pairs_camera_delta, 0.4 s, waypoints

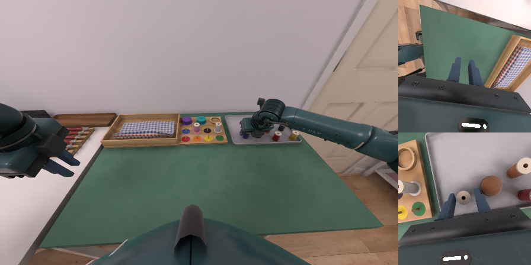R 220 1 606, -2 32 95, 100 -4 3, 42. L -324 88 332, -1 64 77, -4 -77 64, 18. Base. Camera 438, 0 -75 -66

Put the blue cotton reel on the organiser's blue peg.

R: position x=+0 y=+0 z=+0 grip=-6 | base forward=+0 left=+0 turn_left=+0.0
